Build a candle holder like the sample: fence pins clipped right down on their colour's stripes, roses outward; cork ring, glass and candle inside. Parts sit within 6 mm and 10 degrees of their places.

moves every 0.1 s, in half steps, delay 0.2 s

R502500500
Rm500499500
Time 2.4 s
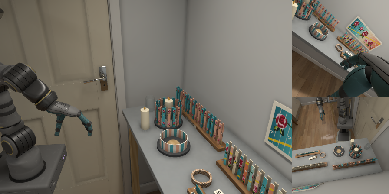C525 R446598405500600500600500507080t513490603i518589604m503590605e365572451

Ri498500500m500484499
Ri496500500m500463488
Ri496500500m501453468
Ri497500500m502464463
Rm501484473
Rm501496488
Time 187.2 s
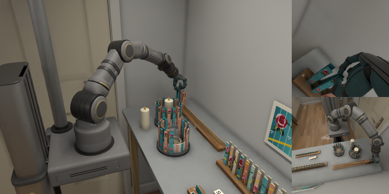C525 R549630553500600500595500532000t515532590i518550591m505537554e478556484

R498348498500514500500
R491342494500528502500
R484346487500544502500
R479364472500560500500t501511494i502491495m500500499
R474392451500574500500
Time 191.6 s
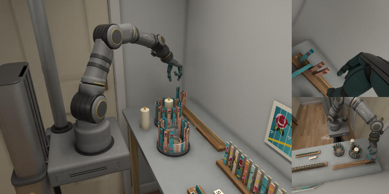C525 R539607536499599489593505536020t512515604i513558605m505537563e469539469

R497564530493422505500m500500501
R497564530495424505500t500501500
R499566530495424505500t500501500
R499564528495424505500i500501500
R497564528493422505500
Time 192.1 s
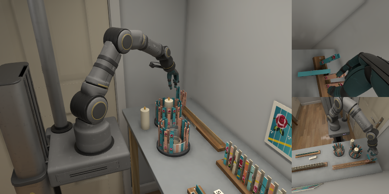C525 R538621542503599484561511578015t513519604i513558605m505537563e478542469

R497564528493422505500
R497562528493426505500
R497558526495432505500
R498546520497444504500
R498534512497460504500
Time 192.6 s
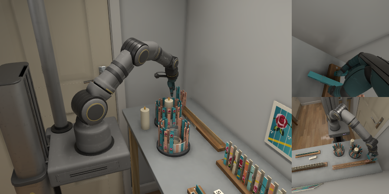C525 R537634548509598481512518598015t513520604i513559605m505537563e493553469

R499518506500476502500
hold
hold
hold
hold
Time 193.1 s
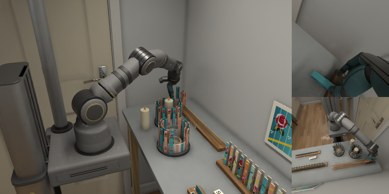C525 R537640551511598482489519598015t513520604i513559605m505537563e499563471

R500504498
R500508498
R501520494
R501528492
R502534490498500500500
R501534492
R503528494
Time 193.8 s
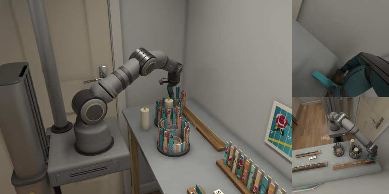C525 R537643551511598482489519598015t513520604i513559605m505537563e500564471

R503520494t500503500i500497500
Rt500505500i500495500
Ri500495500
R500500498t500504500i500495500
Rt500504500i500495500
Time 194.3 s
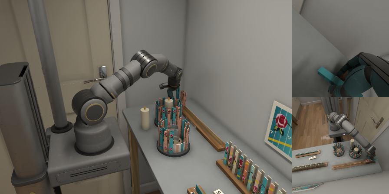C525 R538648549511598482489520597012t513522604i513556605m505537563e501566471

Rt500504500i501495500
Rt500504500i501494500
Rt500502499i501496499
Rt500508498i501491497m500500498
Rt501513495i502487494m500500497
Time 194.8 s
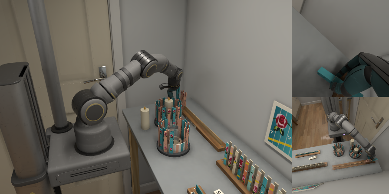C525 R538648549511598482489520597004t513527605i513551606m505537563e501566471

Rt501515495i502487494
Rt501516495i502486495m500500497
hold
Rt502514495m500500497
Ri503485494
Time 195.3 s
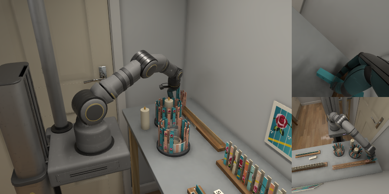C525 R538648549511598482489520597002t513528604i513549605m505537560e501566471

hold
Rm500500497
R496496497
R489492494
R479486490m500501498
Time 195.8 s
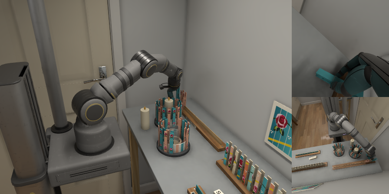C525 R538648549511598482489520597002t513528604i515549606m505537556e501566471

R470482488
R468476488499506492500
R473476491496514477500
R477474494493524460500
R478470496492532446500
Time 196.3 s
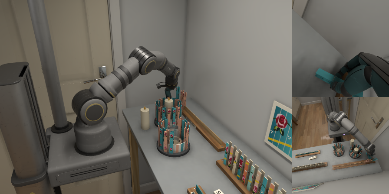C525 R533646548512598482489520597002t513528604i515549606m505538553e499561470

R480466496493536440500
R482462497493534438500
R486468499496532444500t503514495
R490480500495528450500
R490496500494528452500
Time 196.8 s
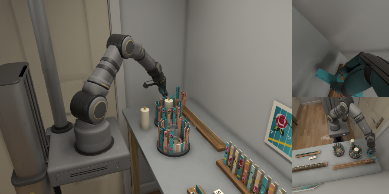C525 R530641547539587471517524596002t513528604i515549606m505538553e476549479

R490510500492530446500
R488516500493534440500
R487518502491534435500
R489514502494530442500
R491512502494524454500
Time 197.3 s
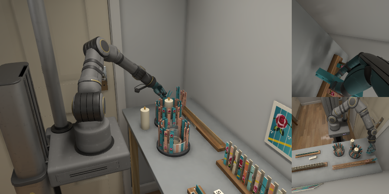C525 R528640546560568457544517588002t514528604i515549606m505538553e450557492

R496508499497516471500
hold
R500502498499502494500
hold
hold
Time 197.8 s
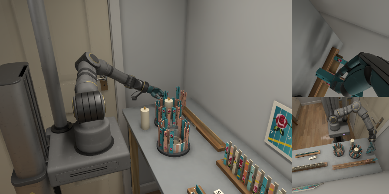C525 R527641546569547444561504579002t514528604i515549606m505538553e439574498

hold
R502504498
R502508498500500498500
R502516498
R500520498503500496500
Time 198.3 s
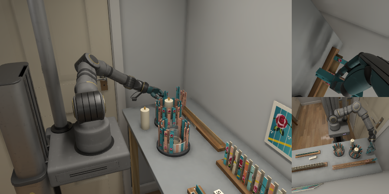C525 R527642546569546444561504579002t514528604i515549606m505538553e439574498

R500520498
R500516498
hold
Rt502511497i500489496
Rt501504499i500496499
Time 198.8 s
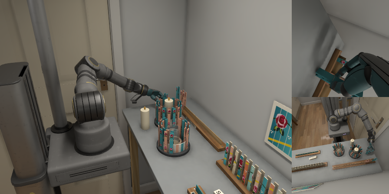C525 R526645546570545445561502579002t514528604i515549606m505538553e438578499

Rt500499500i501500500
Ri501501500
Rt500498500i501502500
Rt500498500i500502500
Rt500494500i500507500m500500501
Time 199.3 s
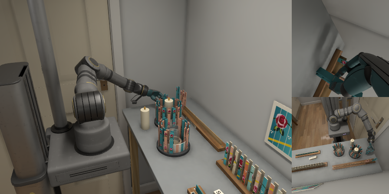C525 R526646546570545445561502579005t514526604i515551606m505538553e438578499

Rt499493500i499508499m500499505
Rt499496500m500498506
Rt499498500i499503500m500499506
Ri499501500m500500505
Ri499500500
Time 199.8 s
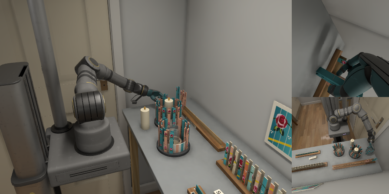C525 R526645546570545445561502579015t514520604i514559605m505536558e438578499

hold
hold
hold
hold
Rt499498501i499502501
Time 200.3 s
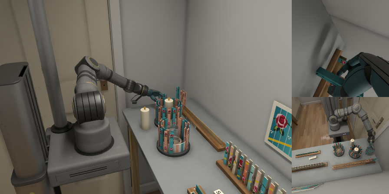C525 R526645546570545445561502579016t513520604i513559605m505537562e438578499

Rt499491502i499511502
Rt500481501i500521501
Rt500475499i500524498
Rt501478497i501518496
Rt500487497
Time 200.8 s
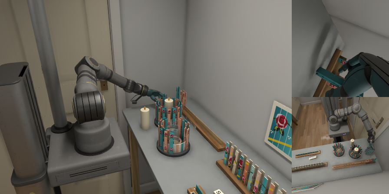C525 R526645546570545445561502579036t513507606i512575607m505537562e438578499

hold
hold
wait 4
R493494505t500507501i500497500
R483488513t500511498i500492495
R466476528t500515492i500489490
